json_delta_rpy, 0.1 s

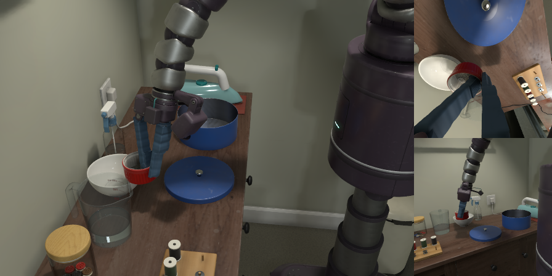R 610 210 117, 15 27 -95, -89 46 -1, 6. Camera 368 1045 778, 10 -83 -55, -99 -12 0

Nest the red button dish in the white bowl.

{"arm": {"position": {"x": 18.0, "y": -7.2, "z": 0.2}, "rotation": {"roll": 0.2, "pitch": -0.2, "yaw": -1.4}, "grip": 0.00}}
